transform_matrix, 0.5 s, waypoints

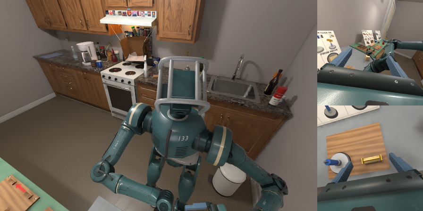R 444 68 915, 57 0 -82, 0 -100 0, 107. L 375 178 1139, 46 -89 -3, -89 -46 0, 101. Base. Camera 516 122 1698, -73 -34 -59, -42 91 1
right matrix: 0.820 0.003 0.572 0.444 0.004 -1.000 0.000 0.068 0.572 0.002 -0.820 0.915; gripper: 0.107
left matrix: 0.012 -0.886 0.464 0.375 -0.029 -0.464 -0.885 0.178 1.000 -0.003 -0.031 1.139; gripper: 0.101
base: 0.000 0.000 0.000

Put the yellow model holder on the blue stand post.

right matrix: 0.821 0.006 0.572 0.456 0.005 -1.000 0.002 0.068 0.572 0.001 -0.821 0.885; gripper: 0.096
left matrix: 0.020 -0.885 0.465 0.375 -0.041 -0.466 -0.884 0.179 0.999 -0.001 -0.046 1.140
